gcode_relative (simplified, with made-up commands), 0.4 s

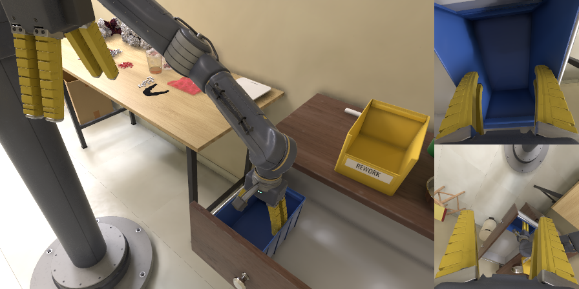R 429 -123 1093, 0 0 -100, -18 98 0, 110. L 704 87 687, 0 0 -100, -95 31 0, 101. Camera 761 -379 1292, -29 73 -62, 92 40 3

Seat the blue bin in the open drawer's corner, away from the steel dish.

T1 G91 G1 X0.0 Y-0.1 Z0.0
T2 G91 G1 X-2.3 Y-1.0 Z-0.5 A0.0 B0.0 C0.0 S107.2
